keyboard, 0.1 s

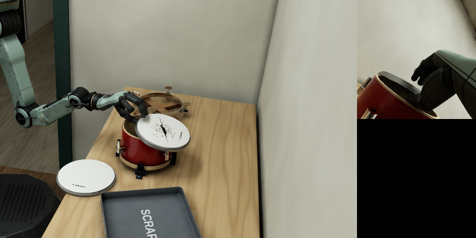R -70 871 1546, 78 53 -34, 48 -85 -22, 33, tips 19 32 148, 30 84 150, 8 84 149, -14 49 78. Base. Camera 1848, 5 49 87, 100 -9 0

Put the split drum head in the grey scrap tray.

> j1 z4
